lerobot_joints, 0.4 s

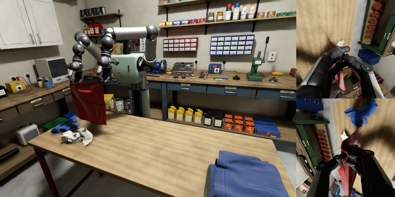R joints 140 11 -123 87 -63 26 -16, 642 -61 1196, 42 1 -91, -91 -3 -42, 0, tips 0 -5 142, 23 3 144, 0 12 147, -23 4 144. L joints 146 25 -128 92 -66 27 -27, 636 189 1229, 42 0 -91, 91 0 42, 0, tips 0 2 142, 23 2 144, 0 -14 149, -23 1 144. Torso joints 717. Base. Camera 1333 844 1463, -83 -42 -37, -43 90 -5
{"right_j1.pos": 140.2, "right_j2.pos": 11.0, "right_j3.pos": -123.0, "right_j4.pos": 87.0, "right_j5.pos": -62.8, "right_j6.pos": 25.9, "right_j7.pos": -16.3, "right_grip.pos": 0, "right_thumb_x.pos": 0.0, "right_thumb_y.pos": -5.2, "right_thumb_z.pos": 141.9, "right_index_x.pos": 23.0, "right_index_y.pos": 3.0, "right_index_z.pos": 143.8, "right_middle_x.pos": 0.0, "right_middle_y.pos": 11.5, "right_middle_z.pos": 146.9, "right_ring_x.pos": -23.0, "right_ring_y.pos": 4.1, "right_ring_z.pos": 143.9, "left_j1.pos": 146.3, "left_j2.pos": 25.4, "left_j3.pos": -128.0, "left_j4.pos": 91.7, "left_j5.pos": -65.7, "left_j6.pos": 27.1, "left_j7.pos": -27.1, "left_grip.pos": 0, "left_thumb_x.pos": 0.0, "left_thumb_y.pos": 1.5, "left_thumb_z.pos": 142.2, "left_index_x.pos": 23.0, "left_index_y.pos": 1.7, "left_index_z.pos": 143.6, "left_middle_x.pos": 0.0, "left_middle_y.pos": -14.1, "left_middle_z.pos": 148.9, "left_ring_x.pos": -23.0, "left_ring_y.pos": 1.2, "left_ring_z.pos": 143.7, "t1.pos": 716.5, "forward.pos": 0.0, "left.pos": 0.0, "turn_left.pos": 0.0}

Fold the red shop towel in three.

{"right_j1.pos": 140.2, "right_j2.pos": 11.0, "right_j3.pos": -123.0, "right_j4.pos": 87.0, "right_j5.pos": -62.8, "right_j6.pos": 25.9, "right_j7.pos": -16.3, "right_grip.pos": 0, "right_thumb_x.pos": 0.0, "right_thumb_y.pos": 2.5, "right_thumb_z.pos": 137.9, "right_index_x.pos": 23.0, "right_index_y.pos": 2.1, "right_index_z.pos": 143.4, "right_middle_x.pos": 0.0, "right_middle_y.pos": 1.5, "right_middle_z.pos": 142.9, "right_ring_x.pos": -23.0, "right_ring_y.pos": 3.9, "right_ring_z.pos": 143.6, "left_j1.pos": 146.3, "left_j2.pos": 25.5, "left_j3.pos": -128.0, "left_j4.pos": 91.7, "left_j5.pos": -65.7, "left_j6.pos": 27.1, "left_j7.pos": -27.2, "left_grip.pos": 0, "left_thumb_x.pos": 0.0, "left_thumb_y.pos": -6.8, "left_thumb_z.pos": 137.7, "left_index_x.pos": 23.0, "left_index_y.pos": 1.9, "left_index_z.pos": 143.7, "left_middle_x.pos": 0.0, "left_middle_y.pos": 1.5, "left_middle_z.pos": 142.9, "left_ring_x.pos": -23.0, "left_ring_y.pos": 1.3, "left_ring_z.pos": 143.8, "t1.pos": 716.6, "forward.pos": 0.0, "left.pos": 0.0, "turn_left.pos": 0.0}
